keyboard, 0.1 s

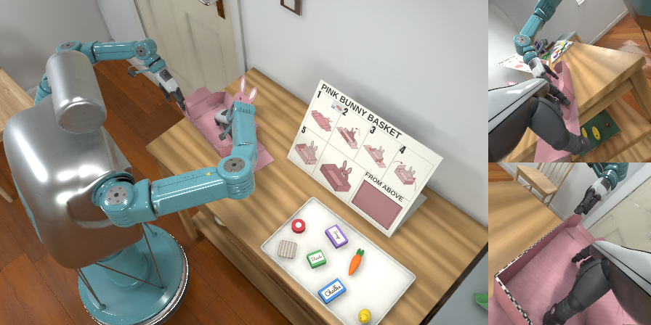R -168 1257 982, 1 100 0, -58 0 82, 72, tips 15 -12 122, 15 106 123, 6 44 75. L -358 1233 1115, 10 99 -13, -71 16 69, 48, tips 15 -4 124, 15 -89 124, 6 -44 75. Base. Camera 1268, -7 83 56, 100 8 0

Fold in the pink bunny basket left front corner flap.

R> x15 index 0 -1 0 L> d11 s4 i1
